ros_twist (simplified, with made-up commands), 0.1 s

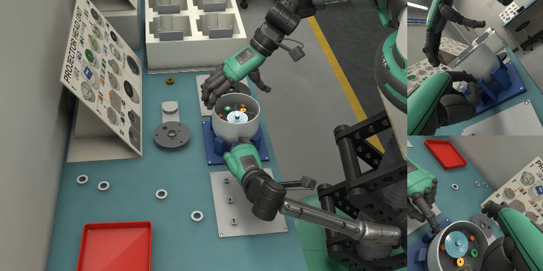R 452 6 946, 0 0 -100, 90 43 0, 96, tips 15 -33 110, 21 126 111, 4 127 112, -12 127 108, -30 122 87. L 441 127 843, 17 -50 -85, -25 81 -53, 0, tips 33 -78 94, 29 -109 122, 5 -40 64, -10 -37 59, -22 -37 54. Base. Camera 502 861 1672, 3 -71 -71, -100 -5 0

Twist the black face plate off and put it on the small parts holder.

right_twist: {linear: {x: 0.005, y: 0.009, z: -0.075}, angular: {x: 0.00, y: 0.00, z: 0.18}}
right_gripper: {position: 0.096}
right_thumb: {thumb_x: 0.000, thumb_y: 0.028, thumb_z: 0.017}
right_index: {index_x: 0.000, index_y: -0.013, index_z: 0.006}
right_middle: {middle_x: 0.000, middle_y: -0.018, middle_z: 0.016}
right_ring: {ring_x: 0.001, ring_y: -0.025, ring_z: 0.016}
right_little: {little_x: 0.006, little_y: -0.010, little_z: 0.014}
left_twist: {linear: {x: 0.005, y: 0.023, z: 0.029}, angular: {x: 0.00, y: 0.00, z: 0.00}}
left_gripper: {position: 0.000}
left_thumb: {thumb_x: 0.000, thumb_y: 0.000, thumb_z: 0.000}
left_index: {index_x: 0.000, index_y: 0.000, index_z: 0.000}
left_middle: {middle_x: 0.000, middle_y: 0.000, middle_z: 0.000}
left_ring: {ring_x: 0.000, ring_y: 0.000, ring_z: 0.000}
left_little: {little_x: 0.000, little_y: 0.000, little_z: 0.000}
cmd_vel: {linear: {x: 0.000, y: 0.000}, angular: {z: 0.00}}
